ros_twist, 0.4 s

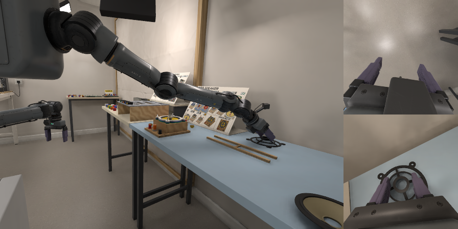R 241 -1016 834, 20 -74 -64, -97 -25 -1, 55. L 428 180 693, 0 0 -100, 0 -100 0, 94. Camera -510 -545 1055, 98 0 -18, 1 -100 4

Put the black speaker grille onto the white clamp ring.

right_twist: {linear: {x: 0.000, y: -0.001, z: 0.000}, angular: {x: 0.00, y: 0.00, z: 0.00}}
right_gripper: {position: 0.003}
left_twist: {linear: {x: 0.000, y: 0.000, z: 0.000}, angular: {x: 0.00, y: 0.00, z: 0.00}}
left_gripper: {position: 0.094}
